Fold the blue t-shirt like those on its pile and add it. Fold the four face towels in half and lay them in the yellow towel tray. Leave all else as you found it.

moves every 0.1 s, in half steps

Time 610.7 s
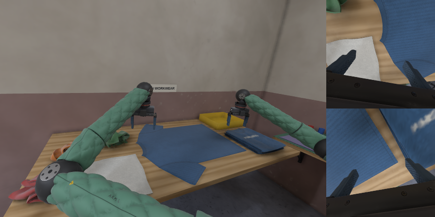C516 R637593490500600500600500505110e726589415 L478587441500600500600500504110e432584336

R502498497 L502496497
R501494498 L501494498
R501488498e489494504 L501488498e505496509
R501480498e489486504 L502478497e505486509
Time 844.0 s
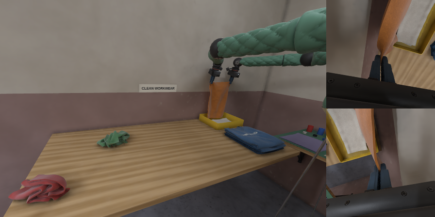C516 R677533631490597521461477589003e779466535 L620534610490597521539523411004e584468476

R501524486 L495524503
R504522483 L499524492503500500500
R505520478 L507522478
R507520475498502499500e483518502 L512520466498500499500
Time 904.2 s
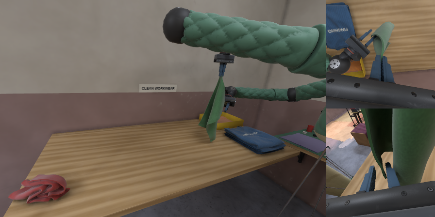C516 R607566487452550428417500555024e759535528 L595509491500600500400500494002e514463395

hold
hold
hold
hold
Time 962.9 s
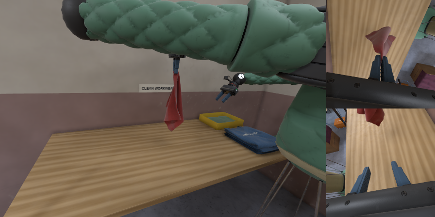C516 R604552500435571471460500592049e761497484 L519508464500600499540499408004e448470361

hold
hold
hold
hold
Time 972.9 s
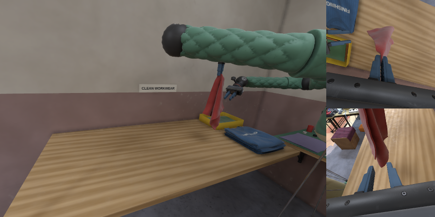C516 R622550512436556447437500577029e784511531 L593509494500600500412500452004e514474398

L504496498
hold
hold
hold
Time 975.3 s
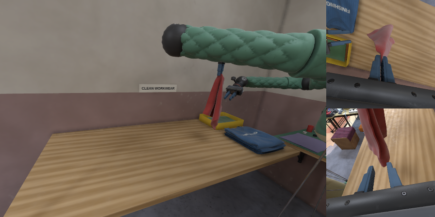C516 R622550512436556448437500577029e784511531 L594509494500600500412500452004e514474398

hold
hold
hold
hold
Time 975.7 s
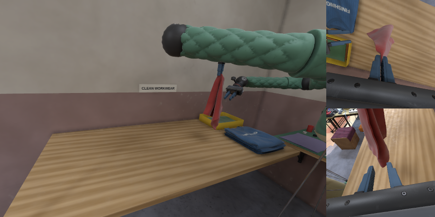C516 R622550512436556448437500577029e784511531 L594509494500600500412500452004e514474398

hold
hold
hold
hold
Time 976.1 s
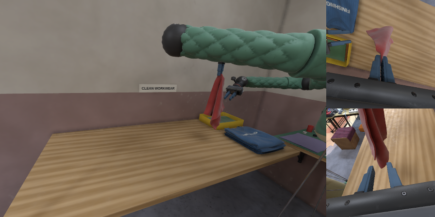C516 R622550512436556448437500577029e784511531 L594509494500600500412500452004e514474398

hold
hold
hold
hold
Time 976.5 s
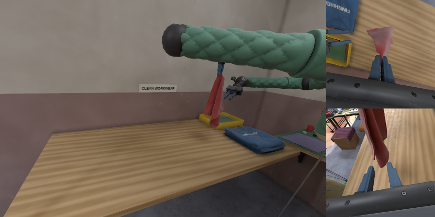C516 R622550512436556448437500577029e784511531 L594509494500600500412500452004e514474398

hold
hold
hold
hold
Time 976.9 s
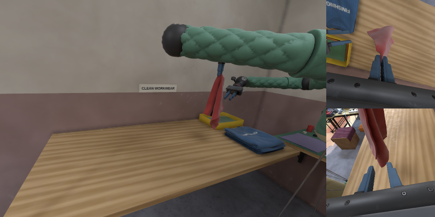C516 R622550512436556448437500577029e784511531 L594509494500600500412500452004e514474398

hold
hold
hold
hold
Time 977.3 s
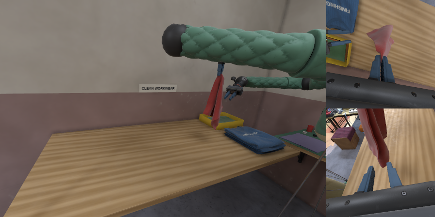C516 R622550512436556448437500577029e784511531 L594509494500600500412500452004e514474398

hold
hold
R499500494500498500500
R496504489499496502500
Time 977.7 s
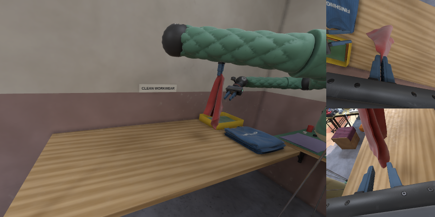C516 R622550511436556447436500577029e783511531 L594509494500600500412500452004e514474398

R491508485498494503500
R488512483495492503497
R485512480495492503500
R485512480498494503500e469522501
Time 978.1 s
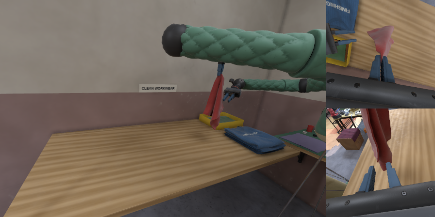C516 R619553508438552441432501573026e779516531 L594509494500600500412500452004e514474398

R486512479498494503500
R488510480498494503500
R487512482
R487512482499498502500
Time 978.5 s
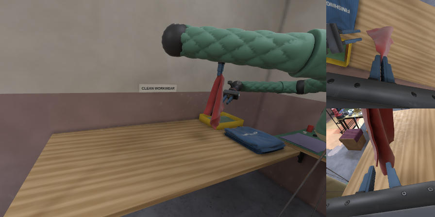C516 R615556504439551439429501571026e775520531 L594509493500600500412500452004e514474398

R488512480499498502497
R487512482
R487512482e474514500
R487510482e473510502
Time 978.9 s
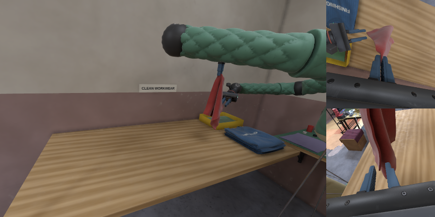C516 R611560500440550438429501570023e771522530 L593509494500600500412500452004e514474398

R485508480e474510500 Le507498511
R488510480
R490510484
R493506489
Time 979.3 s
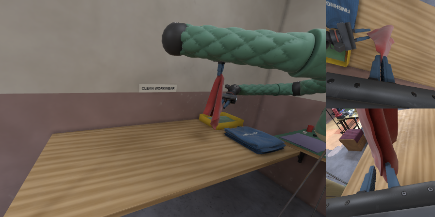C516 R608563496440550438429501570023e768523531 L594508493500600500412500453004e514473398

hold
R502498497
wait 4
R503496500500500500493
hold
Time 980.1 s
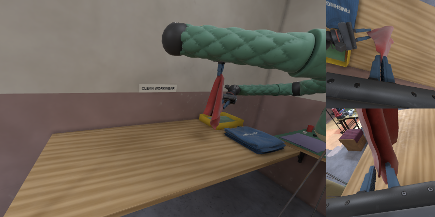C516 R608563496440550438429501570023e767524531 L594509493500600500412500453004e514473398

hold
R502498497502500501493
hold
R503496500500500500496
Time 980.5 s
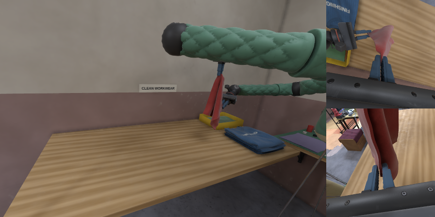C516 R608563496439550438429500570010e767524531 L594509494500600500412500452004e514473398

R503496500
R502498497500500500497
R502498497
hold
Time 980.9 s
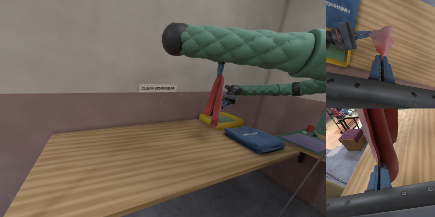C516 R608563496439550438429500570003e767524531 L594509494500600500412500453004e514473398

hold
hold
hold
hold
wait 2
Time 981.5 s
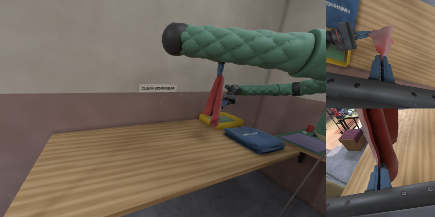C516 R608563496439550438429500570003e767524531 L594509494500600500412500452004e514473398

hold
hold
R512492504502502497500 L507498501500494500500
R524488512508502493500 L509498505500488500500
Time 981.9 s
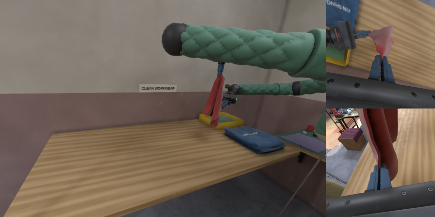C516 R609562497440552439429500571003e768523531 L594509494500600500414500450004e514473398

R533482519510504490500e515456510 L514500508501482498500
R543480524513506487500 L520502511501478498500
R546476526514508486500 L520502511501474498500
R544478528515508484500 L518502512500474497500
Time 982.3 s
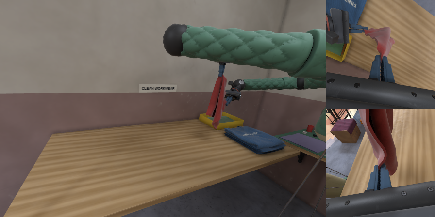C516 R618558503442563448433500574003e774510533 L597510497501600501424502435004e515473401

R543476526515506484500e518444507 L519502515500474497500
R544478528514506486500e517448504 L519504515501474498500
R546476529514508486500e520454501 L522504515502474497500
R544476528512508484500e520456501 L522504515501474496500
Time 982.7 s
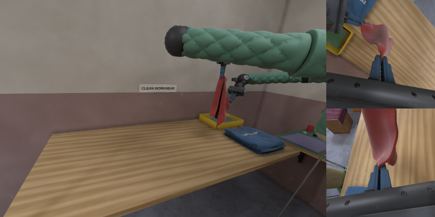C516 R627554509448574458437499578003e781497533 L601511500504600502438504422004e517473405

R543476529511506486500e513458500 L520504516500474497500
R543478529511506486500e511460499 L522504517500474497500
R543474529511508486500 L522504517501474498500
R543476529510508485500 L520508516501474498500
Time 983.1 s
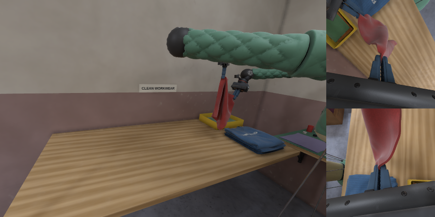C516 R636549516454583467441499581003e786487532 L605513504505600502455504411004e519474409

R543476529510506485500 L522506517501474496500
R545474531510506485500 L523506519501474496500
R543476529510506485500e507466498 L522506520500474497500e515504530
R543474532510506485500 L522506520500474497500e515502530
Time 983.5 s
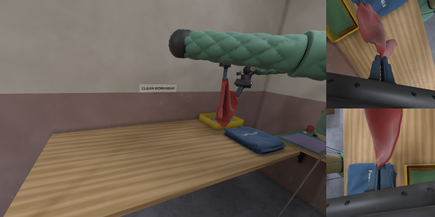C516 R646544523463590475445500583003e791479531 L610515509507600503474505404004e521474414

R543474532508506483500 L522506520501474496500
R542474534508508483500 L524508522499474494500
R542474534510508485500 L525508523498474496500
R542474534510506485500e502474497 L524510524500474497500
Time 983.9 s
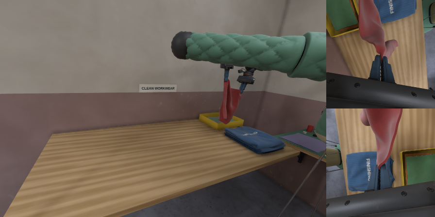C516 R655539531473595483449501586003e795472529 L615518515509600504493505400004e524475420

R542472534510506485500e500472497 L524510524501474496500
R541472535510506485500e500476497 L526510526499474494500
R541474535510506485500e497480498 L526510526499474494500
R543472536510506485500e497480498 L526510526499474494500
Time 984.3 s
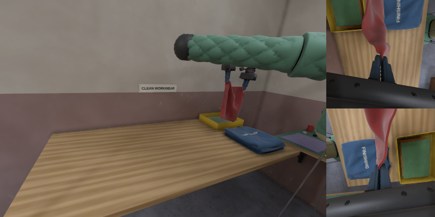C516 R665534539483598491453500588003e799465527 L621521521512599505513504401004e527476425

R541472535508508483500e497478498 L527510527499476494500
R541470538508508483500e494478498 L526512528498474496500
R540472537508506483500e493482499 L526512528498474496500
R538472536508506486500e493484499 L524512527499476494500
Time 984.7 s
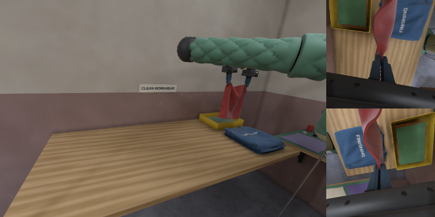C516 R674528548494600497458500591003e801460525 L627524528514599506532501405004e531477432

R532476531507506488500 L521510522499480494500
R522482520505504491500 L516506515500484497500
R509490507502502494500
L501498498
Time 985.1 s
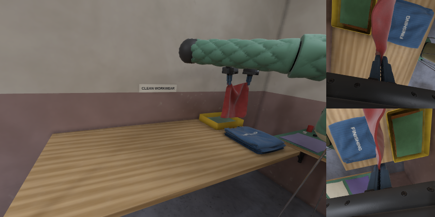C516 R678526553500600500460500592003e802457524 L629526531515599507540500408004e534479435

R498496496
hold
L500496497
hold
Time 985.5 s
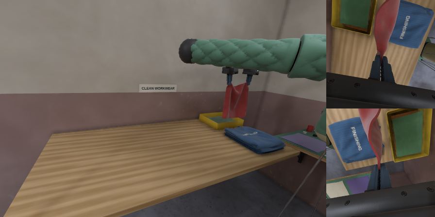C516 R678526553500600500460500592003e801457524 L629526531515599507540500408004e534479436

R498496496 L497496498
R497496495 L495496496
hold
hold
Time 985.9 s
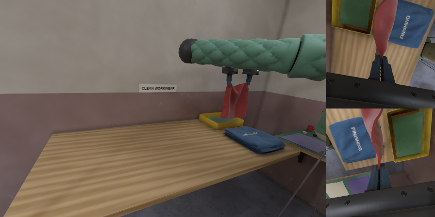C516 R678526552500600500460500592003e801457524 L629525531515599507540500408004e534479435

hold
hold
hold
hold
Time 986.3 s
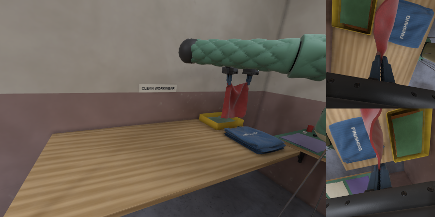C516 R678526552500600500460500592003e801457524 L629525531515599507540500408004e534479435

hold
hold
hold
hold
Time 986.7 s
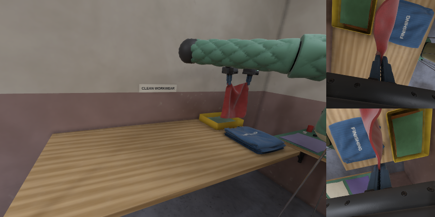C516 R678526552500600500460500592003e801457524 L629525531515599507540500408004e534479435

hold
hold
hold
hold
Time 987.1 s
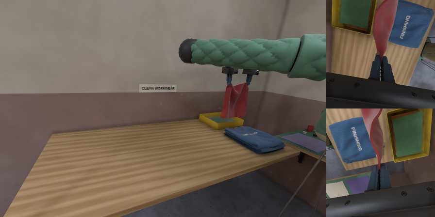C516 R678526552500600500460500592003e801457524 L629525531515599507540500408004e534479435

hold
hold
hold
hold
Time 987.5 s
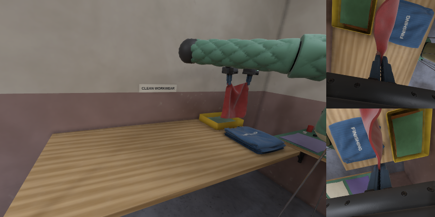C516 R678526552500600500460500592003e801457524 L629525531515599507540500408004e534479435

hold
hold
hold
hold
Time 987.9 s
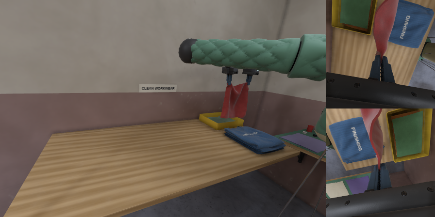C516 R678526552500600500460500592003e801457524 L629525531515599507540500408004e534479435

R505498504 L505498504499498502500
R510500513 L510500513
R518504525 L517504524498500506500
R521506532 L518506532497500508500
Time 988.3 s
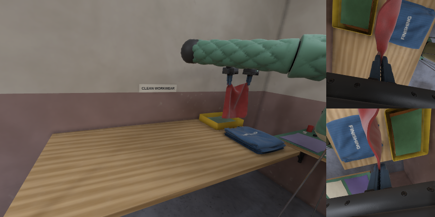C516 R681527557500600500460500592003e803458524 L632527536512599505540500408004e537478440

R521508535e493512505 L521508535498500506500
R523508536e495506503 L518508535498500506500
R519508533e493510505 L516508531498498506500
R518508532503502500500 L515510530499498504500
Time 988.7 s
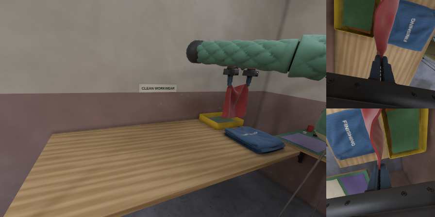C516 R686529565500600500460500592003e805459523 L636529544508600503540499409004e545478448

R517510534 L513512531500500503500
R517510534 L515512532500500503500e538506536
R517510537 L515512535
R518510535e484514510 L515510535
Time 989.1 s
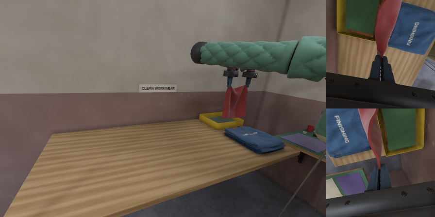C516 R690532574500600500461500592003e806463523 L640533552507600502540499408004e552478454

R517512537e484510510 L514512534
R515516535e480516512 L513516536
R514516534e477518513 L511518534
R511516534e477516513 L509516533
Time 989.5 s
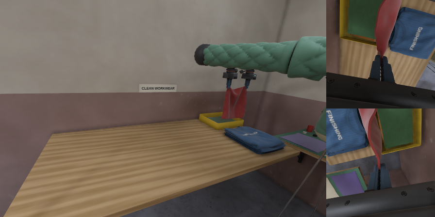C516 R694537583500600500460500592003e806464524 L643537561507600502540499408004e558479460

R508520529 L506520528
R504524524 L503524522
R501530518 L499530517
R498532516 L498534516
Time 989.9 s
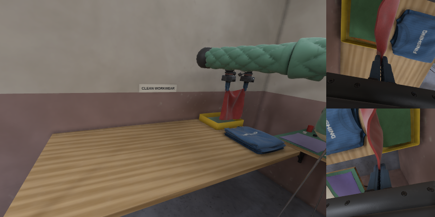C516 R694543589500600500460500592003e804467525 L643544566507600502540499408004e562483463

R495528509 L497530510
R496520505 L496520505
R497510500 L497510500
hold
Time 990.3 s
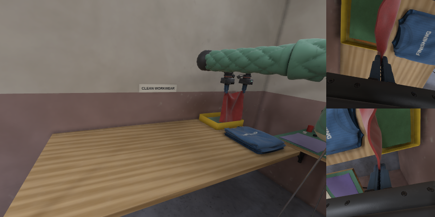C516 R694548590500600500461500592003e803470526 L643548568507600503540500408004e563486464

hold
hold
R500496497
hold
